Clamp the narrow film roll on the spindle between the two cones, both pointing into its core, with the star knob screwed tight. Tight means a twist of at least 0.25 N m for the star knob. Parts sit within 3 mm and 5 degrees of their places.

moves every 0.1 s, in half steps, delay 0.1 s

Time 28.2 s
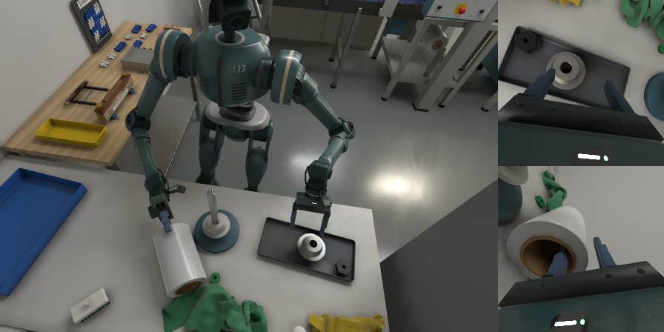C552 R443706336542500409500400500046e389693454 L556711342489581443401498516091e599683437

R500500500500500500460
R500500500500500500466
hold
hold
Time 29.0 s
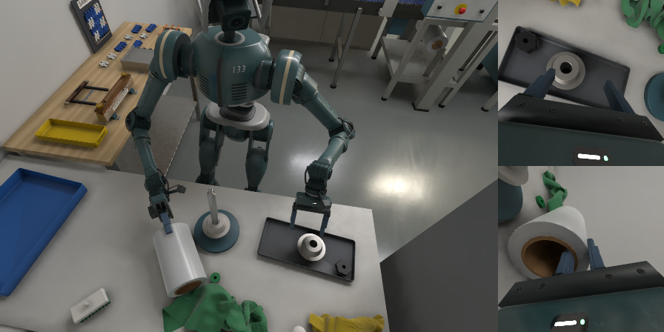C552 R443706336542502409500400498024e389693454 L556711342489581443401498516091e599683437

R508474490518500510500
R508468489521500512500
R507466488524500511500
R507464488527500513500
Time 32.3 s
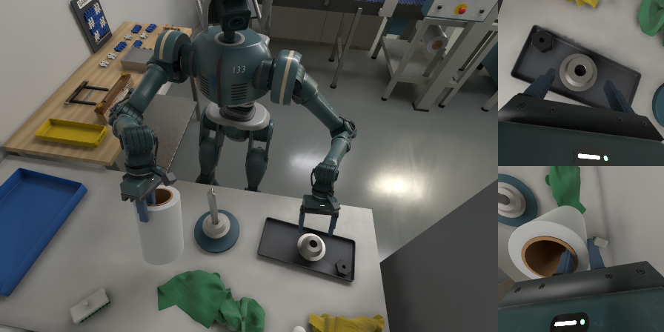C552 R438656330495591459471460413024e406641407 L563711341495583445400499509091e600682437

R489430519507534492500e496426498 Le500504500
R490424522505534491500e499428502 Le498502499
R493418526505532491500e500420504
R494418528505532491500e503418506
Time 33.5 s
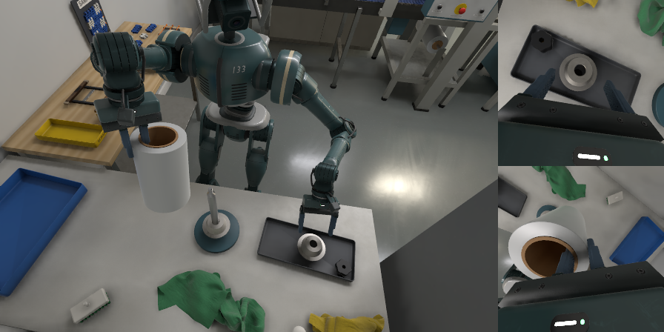C552 R445612348494598482413486452024e416595414 L563711341495583445400499509091e599682437

R573484524506524485500e539472512
R573496522504522484500e527480508
R555500516503516486500e517486507
R535498510503510490500e513492505
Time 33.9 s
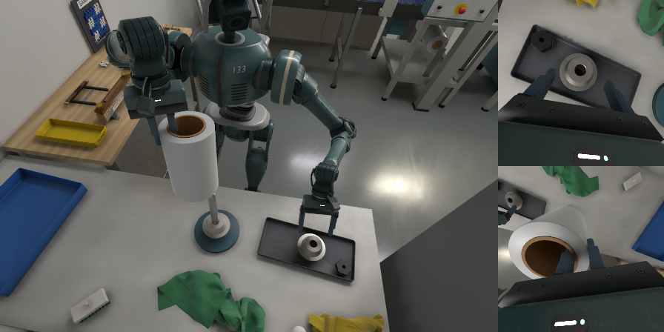C552 R459611352500599487406496467024e422591415 L563712341495583445400499509091e600682437

R515496506501506494500e506498501
R505492503e498500499
Re497500501
hold
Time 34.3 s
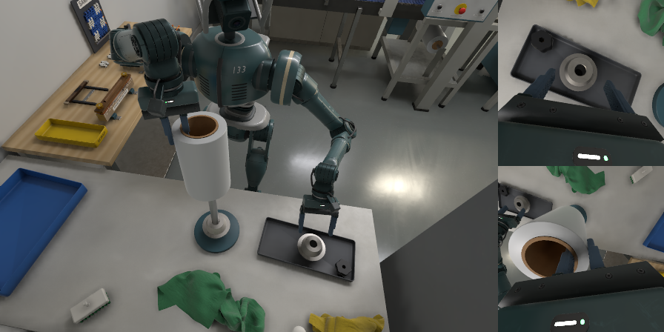C552 R464612353502599488404499472024e424590416 L563711341495583445400499509091e600682437

R501492503501500494500
hold
hold
L499498502
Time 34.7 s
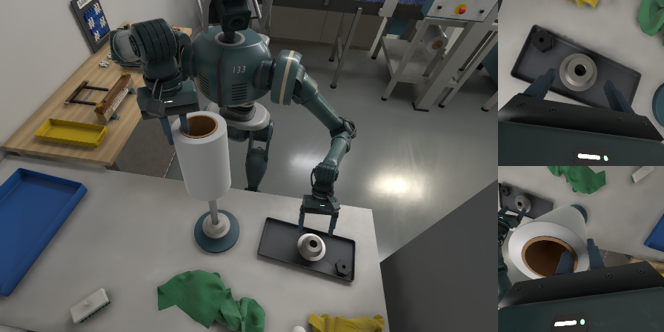C552 R464612353503599489404500472024e424591416 L563711341495583445400499509091e600682437

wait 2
R502500501501500494500 L501506498
R503514499503500495500 L501514494
R504536493506500497500 L499526486
R504556489508500498500 L500536479
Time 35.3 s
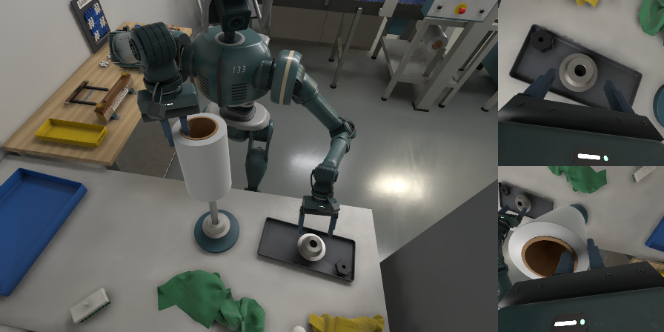C552 R464614353504599490404501472024e423592415 L563713340495583445400499509091e599683436

R508572486510500499500 L501540478500498500500
R506580485512500500500 L500538479
R505584487512500500500 L499532481
R503584490510500499500 L499524486
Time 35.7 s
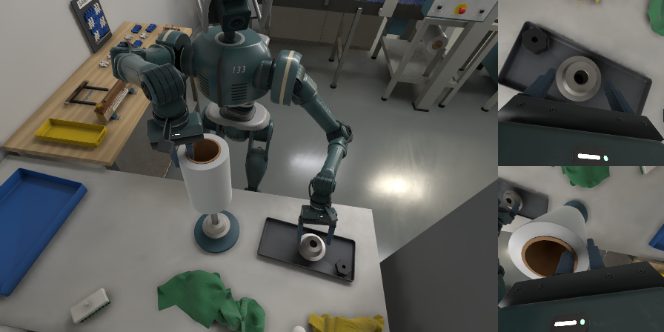C552 R465631350502600497404501472024e423600410 L563721335495583445400500508091e596686434

R503586495 L499516490
R502586501503500495500 L498508495
R501586503 L501502498
R501584503
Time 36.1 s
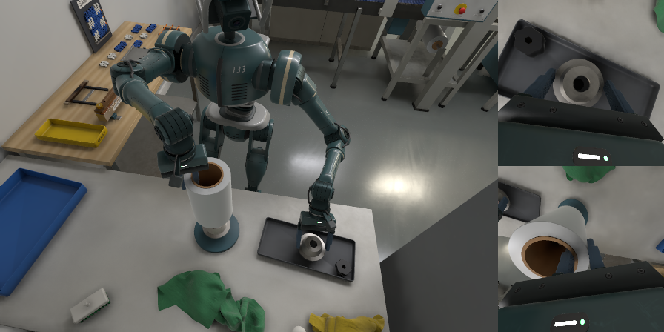C552 R466652348501600500404501473024e420610407 L562726333495583445400500508091e594687432

R501574503e490532490 L502500501
R501558503
R501540503
R502528501
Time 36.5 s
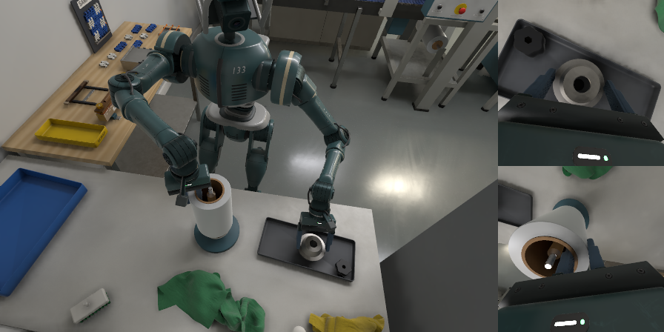C552 R466671348501600501404501473024e416618405 L563726332495583445400500508091e594687432

R502524501
R502522501502500496500
R500516500
R500506500
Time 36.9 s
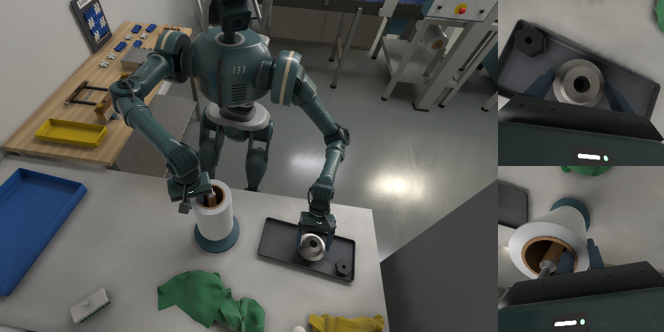C552 R466679348501600502404502472024e416623405 L563726332495583445400500508091e594687432

hold
R500500500
hold
hold
R502506501499500502512 L500500500500500500460
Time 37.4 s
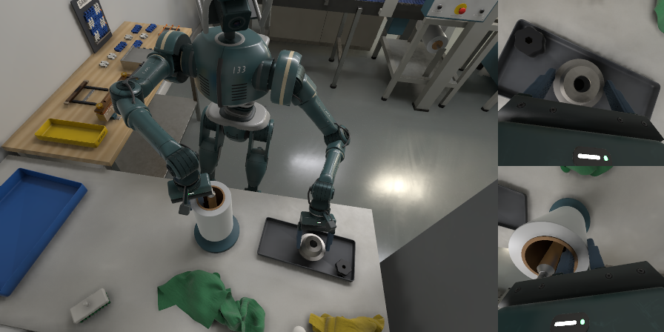C552 R466679348501600502404502472024e416623405 L563726333495583445400500508091e594687432

L500500500500500500460
L500500500500500500460
L500500500500500500460
R500500500501500498500 L500500500500500500490
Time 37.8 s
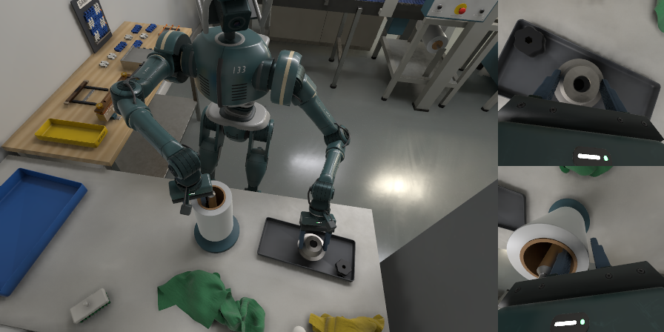C552 R466680348500600501404501472036e416623405 L563726333495583445400500508072e594687432

L500500500500500500490
R500494500 L500490500500500500490
R500484500 L499476502
R499464502 L498450499499500502500
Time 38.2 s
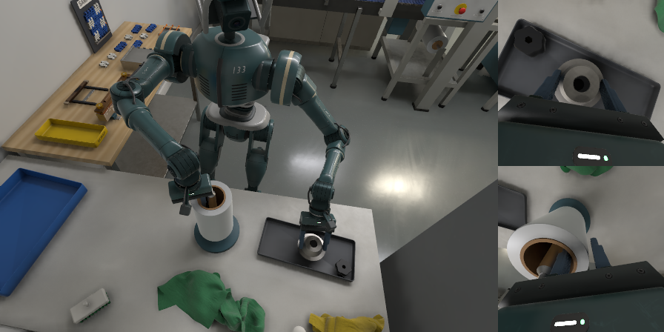C552 R466680348501600501404501472036e416623405 L563726333495583445400500508072e594687432

R499444502 L496428500499498506500
R499428502 L489420499499494513500
R504416502 L483426498498492524500
R508420502501502494500 L480434498499490531500
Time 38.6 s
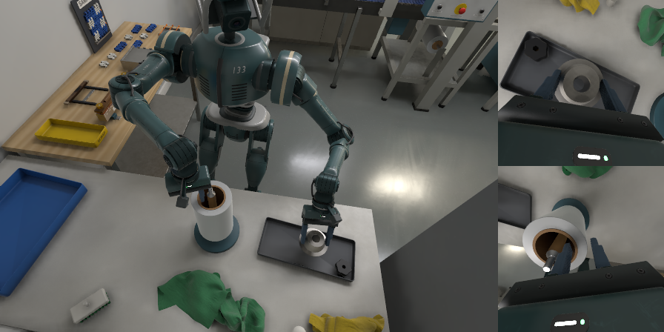C552 R466668348501600501404501473036e417617406 L562712333492583445400494506072e596684430

R515432501502506488500 L478438499500488534500
R518448501503510481500 L476440498500488534500
R527462501505512475500 L476440498499488536500
R530472500505514471500 L473440499497488535500
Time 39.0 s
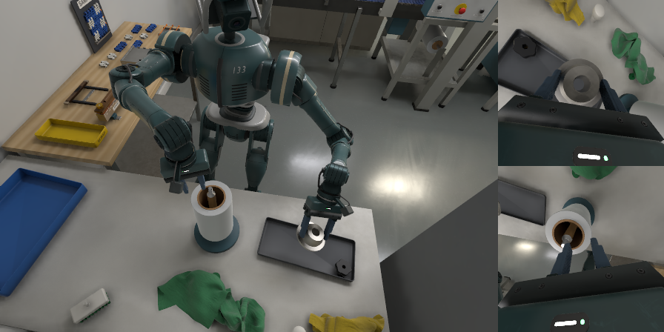C552 R469653348510600503403510477036e419612407 L557699332476579443405470497072e595685428

R530474499504516468500 L469440499499488536500
R529474498504516468500 L466440500499488536500
R528474495506516469500 L464440499499488536500
R527476492506516469500 L464440499500488534500e470516484
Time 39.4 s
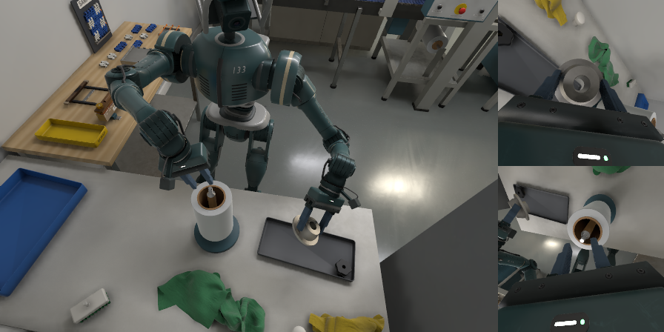C552 R475647348533594504406533489036e416613407 L550686332462570440417445489072e591688425

R526476489503516470500 L464440499500488534500
R523476487503514470500 L462440499499488536500
R521478487504514468500 L458438502499488536500
R520478481506516469500 L456438501499488536500
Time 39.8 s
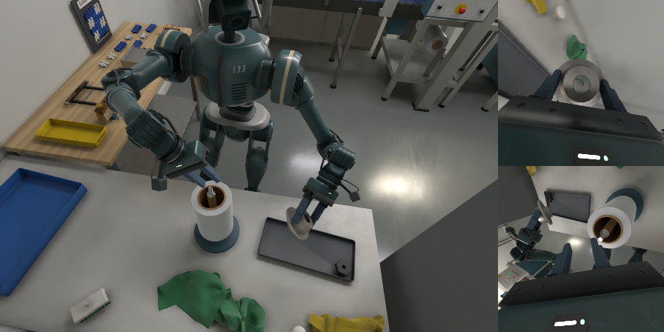C552 R481642346554584502416554501036e413616407 L542673331450558435436425482072e585691421

R516480479505516471500 L453440502499488536500
R517480477503516470500 L453440502499488536500
R515482476504516468500 L453438502497488535500
R513482473504514468500 L451440503497488535500
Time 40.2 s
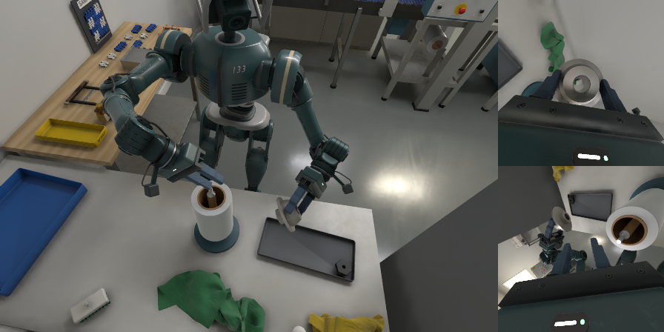C552 R485637341572569497431572512036e410621406 L531659331443543430460411477072e577693416

R510482469503514470500 L446440502499490536500
R508484468505516471500 L444440501499490536500
R507486467506516469500 L443440503498488538500e429512475
R505486466504514468500 L443440503499488536500e425510475
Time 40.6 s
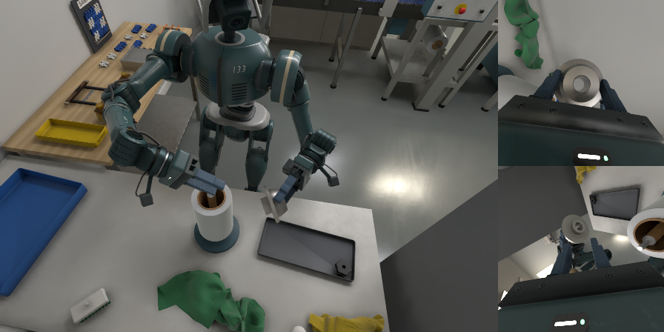C552 R487633335585551489452585522036e410626406 L520646332440527424487404476072e566695411

R503488465502514471500 L445442504500488534500
R503490470504512477500 L455452503500490530500
R503492479502510483500 L469466503499494522500
R501494489500506491500 L483480502498498512500
